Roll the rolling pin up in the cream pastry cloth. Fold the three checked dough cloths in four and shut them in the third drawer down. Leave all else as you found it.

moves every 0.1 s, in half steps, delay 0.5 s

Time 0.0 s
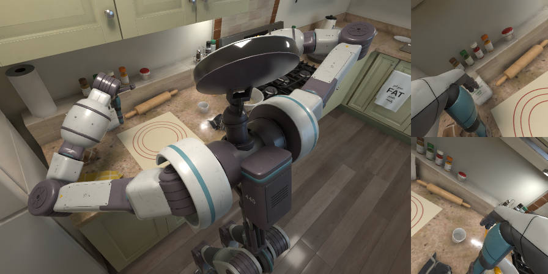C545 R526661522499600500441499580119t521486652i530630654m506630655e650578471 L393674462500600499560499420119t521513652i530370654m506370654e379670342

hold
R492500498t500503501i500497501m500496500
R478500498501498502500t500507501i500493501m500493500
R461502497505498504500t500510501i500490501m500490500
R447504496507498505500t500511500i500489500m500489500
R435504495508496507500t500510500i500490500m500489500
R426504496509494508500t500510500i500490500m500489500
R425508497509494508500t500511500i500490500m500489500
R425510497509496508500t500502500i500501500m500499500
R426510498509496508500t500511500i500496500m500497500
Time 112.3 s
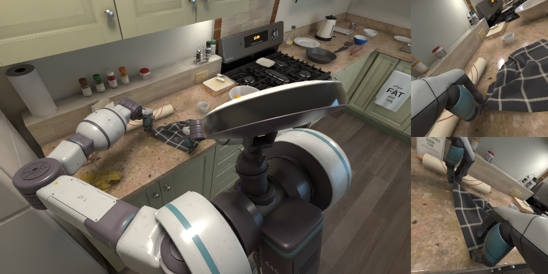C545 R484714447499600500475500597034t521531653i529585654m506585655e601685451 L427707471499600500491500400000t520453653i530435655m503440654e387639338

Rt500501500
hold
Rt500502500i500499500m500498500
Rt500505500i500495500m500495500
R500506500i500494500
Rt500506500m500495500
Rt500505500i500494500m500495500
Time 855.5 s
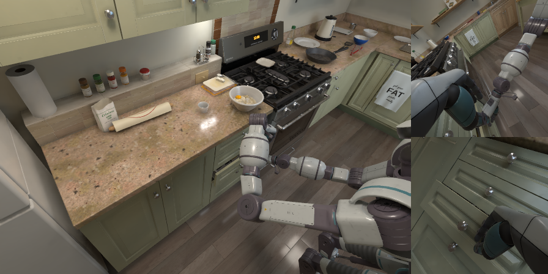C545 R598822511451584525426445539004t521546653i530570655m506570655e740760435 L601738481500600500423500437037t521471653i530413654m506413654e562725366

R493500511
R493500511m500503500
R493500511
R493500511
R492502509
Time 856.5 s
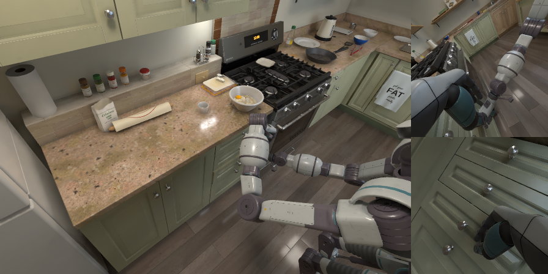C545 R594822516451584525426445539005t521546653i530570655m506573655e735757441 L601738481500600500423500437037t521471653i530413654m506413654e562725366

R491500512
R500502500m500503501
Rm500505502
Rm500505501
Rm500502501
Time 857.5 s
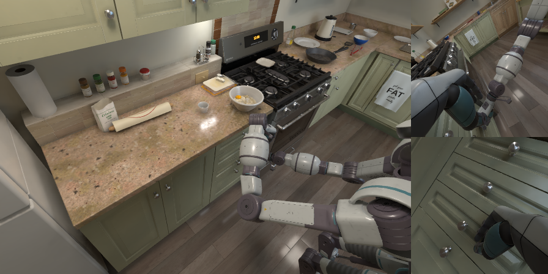C545 R592823518451584525426445539003t521546654i530570655m506569654e733757443 L601738481500600500423500437037t521471653i530413654m506413654e562725366

R532498471t500490500i500510500m500513500 L498492480t500511500i500489500m500490500
R541496463t500488500i500511500m501510500 L498490476t500512500i500489500m500489500
R550492458t500488500i500512500m501508500 L496488472t500512500i500489500m500489500
R553488456t500488500i500512500m500508500 L495486471t500511500i500489500m500489500
R554488458t500488500i500511500m500510500 L495486471t500511500i500489500m500489500
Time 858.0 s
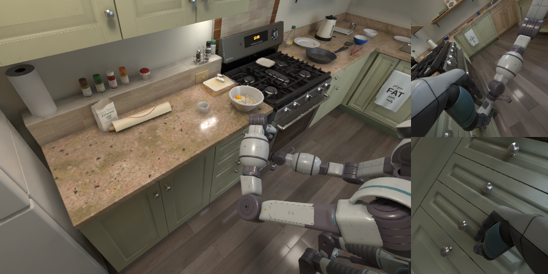C545 R594822516451584525426445539013t521542654i530574655m505577654e735757441 L600738480500600500423500437045t521475653i530409654m506409654e562726365

R553484461t500488500i500511500m500511500 L497486470t500512500i500489500m500488500
R553482461t500488500i500511500m500511500 L498488471t500510500i500491500m500490500
R553476463t500489500i500511500m500511500 L496486472m500494500
R555472467t500489500i499511500m500511500 L497486474
R556468468t500489500i499511500m500511500 L497484474
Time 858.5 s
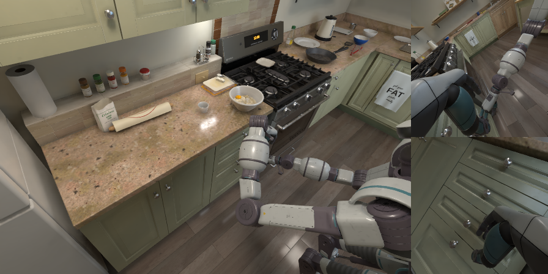C545 R607820506452584525426446539047t521525654i530592655m506592654e749761429 L599735473500600500423500437080t521492653i530391655m506392654e559726360

R554464469t500488500i500511500m500511500 L497486474
R553460472t500491500i500509500m500509500 L495484475
R549460477 L497486479
R542462481 L497486483
R533470486 L498490485
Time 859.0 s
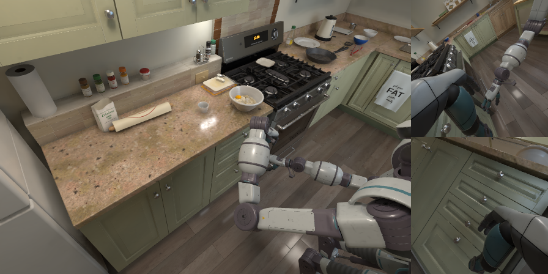C545 R621813496452584525426446539081t521507654i530609655m506609655e764761418 L599731465500600500423500437099t521502653i530383655m506382654e557726354

R523478492 L497494490
R510490494 L500498496
L500498500
R500500500
L500500500
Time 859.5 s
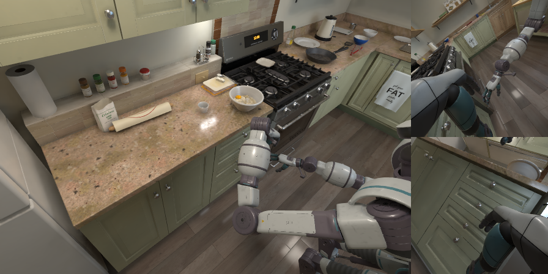C545 R632804491452584525426446539099t521498654i530618655m506618655e775759412 L598728460500600500423500437099t521502653i530383655m506382654e555725351

hold
hold
hold
hold
hold
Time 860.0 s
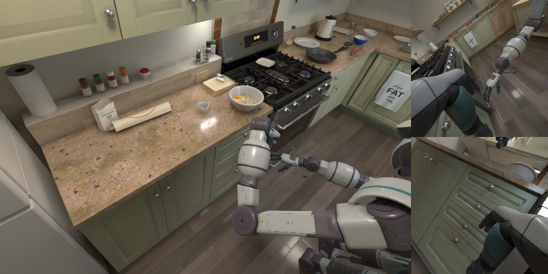C545 R635802490452584525426446539099t521498654i530618655m506618655e779757411 L598727459500600500423500437099t521502653i530383655m506382654e554725351

hold
hold
hold
hold
hold
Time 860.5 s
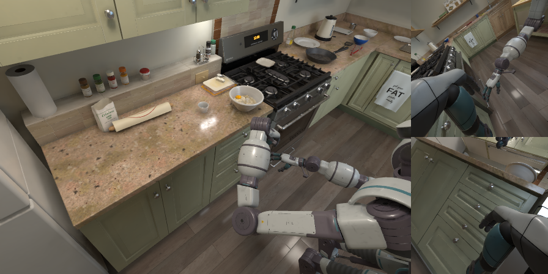C545 R635802490452584525426446539099t521498654i530618655m506618655e779757411 L598727459500600500423500437099t521502653i530383655m506382654e554725351

hold
hold
hold
hold
hold
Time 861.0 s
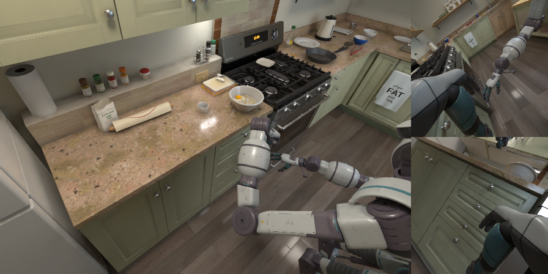C545 R635802490452584525426446539099t521498654i530618655m506618655e779757411 L598727459500600500423500437099t521502653i530383655m506382654e554725351

done
